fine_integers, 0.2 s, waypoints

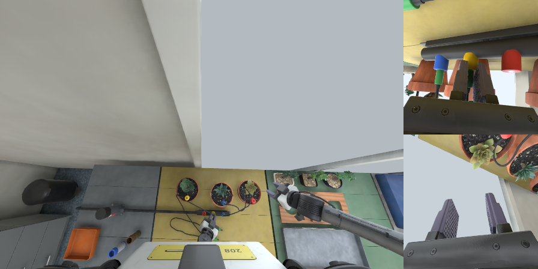R 203 -357 301, 32 27 -91, -64 77 0, 44. L 41 -65 68, 55 -32 -77, 54 84 3, 12. Base. Head 0 69. Camera 216 0 1022, 36 0 -93, 0 -100 0
20296,-35716,30085,-9341,25628,2049,4436,4145,-6502,6849,7010,23657,-2132,1237,0,0,0,-15,11987

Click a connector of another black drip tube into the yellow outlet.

20267,-35693,30128,-9347,25627,2051,4436,4196,-6413,7104,7026,23723,-2019,0,-1,14,-1,-14,11983
